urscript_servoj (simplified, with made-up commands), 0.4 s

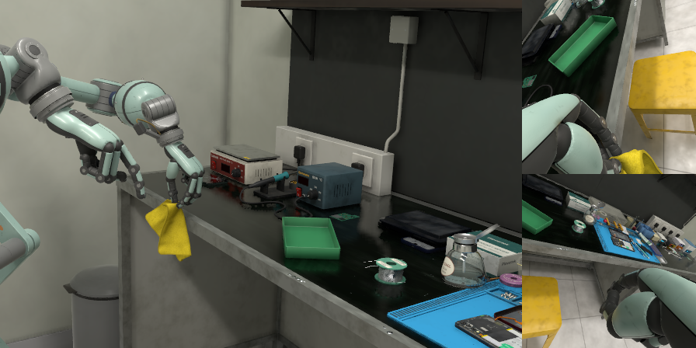R joints 92 57 -80 130 -117 84 -112, 488 -187 192, 1 0 -100, 100 9 1, 0, tips 33 78 94, 29 109 121, 5 40 64, -10 38 59. L joints 44 71 -51 125 59 -75 43, 451 309 41, -22 3 -98, -97 12 22, 0, tips 16 -40 123, 24 -55 125, 6 -54 123, -10 -43 55. Torso joints 318. Camera 911 -1066 460, -18 95 -23, 98 20 4
right: servoj([1.6101, 0.9972, -1.3945, 2.2704, -2.0389, 1.4591, -1.9621])
right: rq_move(255)
right: set_thumb([0.033, 0.078, 0.094])
right: set_index([0.029, 0.109, 0.121])
right: set_middle([0.005, 0.040, 0.064])
right: set_ring([-0.010, 0.038, 0.059])
left: servoj([0.7763, 1.2361, -0.8832, 2.1748, 1.0380, -1.3151, 0.7452])
left: rq_move(255)
left: set_thumb([0.016, -0.040, 0.123])
left: set_index([0.024, -0.055, 0.125])
left: set_middle([0.006, -0.054, 0.123])
left: set_ring([-0.010, -0.043, 0.055])
set_torso([0.318])

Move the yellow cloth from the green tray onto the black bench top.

right: set_index([0.029, 0.109, 0.122])
left: servoj([0.7876, 1.2246, -0.8740, 2.0377, 1.0768, -1.2684, 0.6219])
left: set_thumb([0.017, -0.049, 0.120])
left: set_index([0.022, -0.049, 0.123])
left: set_middle([0.006, -0.052, 0.122])
left: set_ring([-0.010, -0.042, 0.056])
